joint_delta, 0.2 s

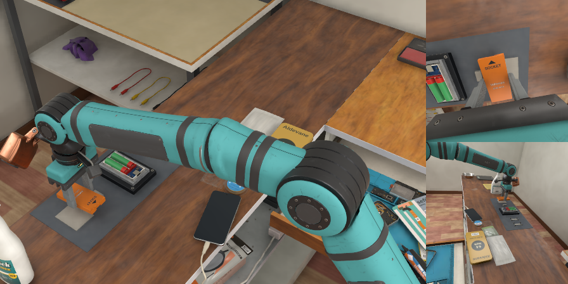R joints -38 31 72 1 77 1, 760 558 813, -1 1 -100, -60 80 1, 47. Camera -148 598 1772, 68 -27 -68, -38 -93 -1

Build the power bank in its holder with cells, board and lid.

R539497493509517483486
